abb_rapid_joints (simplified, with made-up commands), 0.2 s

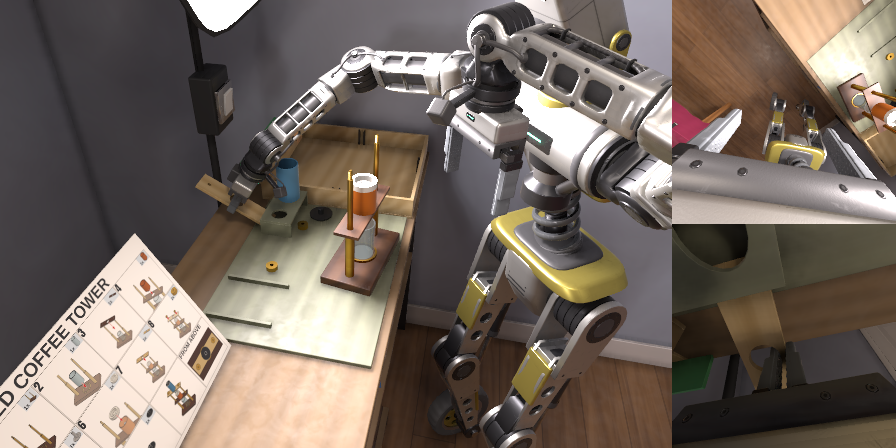R joints 78 59 -106 72 -119 47 -113, 556 -483 871, 41 -29 -87, 57 82 0, 7. L joints 138 41 -98 112 133 -99 72, 312 138 1247, 0 0 -100, 0 -100 0, 110. Torso joints 468. Base. Camera 728 667 1664, -29 -74 -60, -93 37 -1
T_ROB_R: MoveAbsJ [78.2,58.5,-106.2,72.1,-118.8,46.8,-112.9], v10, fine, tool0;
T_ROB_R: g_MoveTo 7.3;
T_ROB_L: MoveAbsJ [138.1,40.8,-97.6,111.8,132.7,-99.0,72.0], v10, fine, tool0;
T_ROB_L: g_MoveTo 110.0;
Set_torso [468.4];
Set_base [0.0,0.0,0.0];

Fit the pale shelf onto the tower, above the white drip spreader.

T_ROB_R: MoveAbsJ [80.4,59.9,-105.7,74.1,-123.9,47.2,-110.2], v200, fine, tool0;
T_ROB_R: g_MoveTo 0.0;
T_ROB_L: MoveAbsJ [138.2,40.9,-97.6,111.9,132.7,-99.0,72.1], v10, fine, tool0;
Set_base [0.0,0.1,0.0];
